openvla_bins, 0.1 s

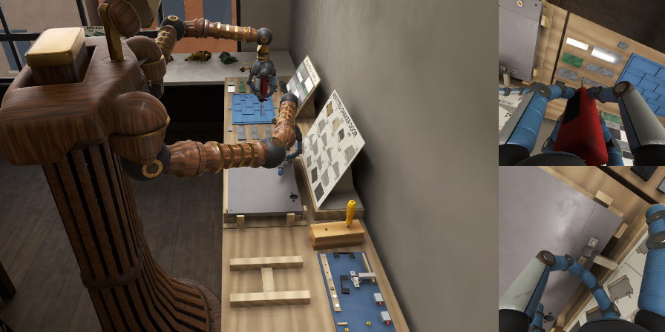R 170 -37 1801, 1 82 57, 97 14 -22, 2, tips 0 -11 163, 139 0 163, 0 10 163, -138 0 163. L 65 -367 1958, -1 83 56, -93 -22 31, 35, tips 0 29 177, 30 -3 177, 2 -26 177, -25 -2 176. Base. Camera 1097, -1 -82 -57

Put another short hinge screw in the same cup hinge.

128 129 129 128 128 128 0 128 128 128 128 128 128 128 128 128 128 128 128 128 128 128 128 128 128 27 128 128 128 128 128 128 128 128 128 128 128 128 128 128 128
